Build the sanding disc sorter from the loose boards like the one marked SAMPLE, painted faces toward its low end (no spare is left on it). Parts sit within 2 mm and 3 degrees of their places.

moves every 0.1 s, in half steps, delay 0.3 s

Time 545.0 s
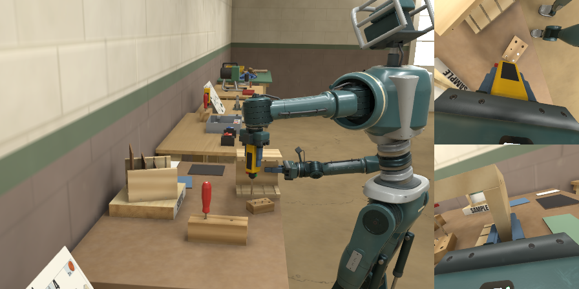C515 R550648713400500502502500600018e677631701 L533625655499600499568500427042e528561581

L500512497
L500506497
L501490499
L501470499
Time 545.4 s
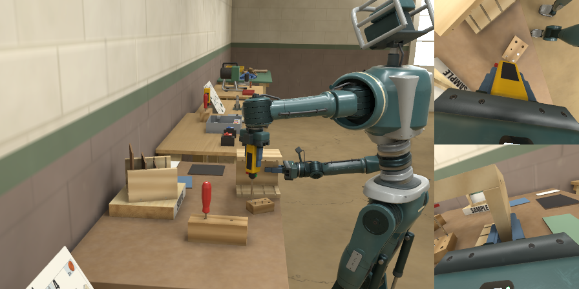C515 R550648713400500502502500600018e677631701 L533625655499600499569500427042e528561581

L501448501
L503438506
L506428517
L509416531501500499500
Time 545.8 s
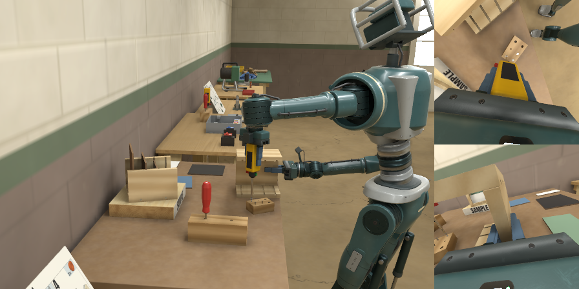C515 R550648713400500502502500600018e677631701 L533623655499600499568500427042e528561580

L513408541e493458541
Re501500499 L513402544e493456550
L513398544e496458552
L514402542e499458552
